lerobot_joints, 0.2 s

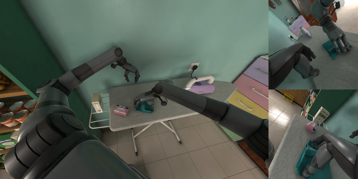R joints 79 20 -78 86 102 -53 -38, 462 189 896, 0 -1 -100, -35 94 -1, 96, tips 17 -13 122, 29 104 124, 6 107 125, -18 107 121. L joints 21 74 -7 104 100 -75 -33, 550 347 1004, 0 -1 -100, -56 83 0, 40, tips 17 -19 124, 26 -75 125, 6 -75 125, -15 -75 121. Torso joints 647. Camera 119 45 1407, 61 40 -69, 55 -84 0
{"right_j1.pos": 79.1, "right_j2.pos": 20.3, "right_j3.pos": -77.8, "right_j4.pos": 86.4, "right_j5.pos": 102.5, "right_j6.pos": -53.0, "right_j7.pos": -37.9, "right_grip.pos": 100, "right_thumb_x.pos": 16.6, "right_thumb_y.pos": -13.1, "right_thumb_z.pos": 121.6, "right_index_x.pos": 28.8, "right_index_y.pos": 103.8, "right_index_z.pos": 124.2, "right_middle_x.pos": 5.6, "right_middle_y.pos": 106.9, "right_middle_z.pos": 124.8, "right_ring_x.pos": -18.0, "right_ring_y.pos": 106.6, "right_ring_z.pos": 121.2, "left_j1.pos": 21.2, "left_j2.pos": 73.8, "left_j3.pos": -7.3, "left_j4.pos": 104.1, "left_j5.pos": 99.6, "left_j6.pos": -74.9, "left_j7.pos": -33.0, "left_grip.pos": 41, "left_thumb_x.pos": 16.8, "left_thumb_y.pos": -18.6, "left_thumb_z.pos": 123.6, "left_index_x.pos": 26.1, "left_index_y.pos": -74.9, "left_index_z.pos": 124.5, "left_middle_x.pos": 5.6, "left_middle_y.pos": -74.9, "left_middle_z.pos": 124.9, "left_ring_x.pos": -15.1, "left_ring_y.pos": -75.0, "left_ring_z.pos": 120.7, "t1.pos": 647.2}

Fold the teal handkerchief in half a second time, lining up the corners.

{"right_j1.pos": 79.2, "right_j2.pos": 20.1, "right_j3.pos": -77.8, "right_j4.pos": 86.3, "right_j5.pos": 102.4, "right_j6.pos": -53.0, "right_j7.pos": -37.8, "right_grip.pos": 100, "right_thumb_x.pos": 16.8, "right_thumb_y.pos": -12.7, "right_thumb_z.pos": 121.4, "right_index_x.pos": 29.6, "right_index_y.pos": 106.9, "right_index_z.pos": 122.9, "right_middle_x.pos": 5.6, "right_middle_y.pos": 107.6, "right_middle_z.pos": 124.6, "right_ring_x.pos": -18.0, "right_ring_y.pos": 106.7, "right_ring_z.pos": 121.2, "left_j1.pos": 21.2, "left_j2.pos": 73.8, "left_j3.pos": -7.3, "left_j4.pos": 104.1, "left_j5.pos": 99.6, "left_j6.pos": -74.9, "left_j7.pos": -33.0, "left_grip.pos": 41, "left_thumb_x.pos": 16.9, "left_thumb_y.pos": -18.7, "left_thumb_z.pos": 123.6, "left_index_x.pos": 25.9, "left_index_y.pos": -75.0, "left_index_z.pos": 124.4, "left_middle_x.pos": 5.6, "left_middle_y.pos": -74.9, "left_middle_z.pos": 124.9, "left_ring_x.pos": -14.7, "left_ring_y.pos": -75.1, "left_ring_z.pos": 120.6, "t1.pos": 647.2}
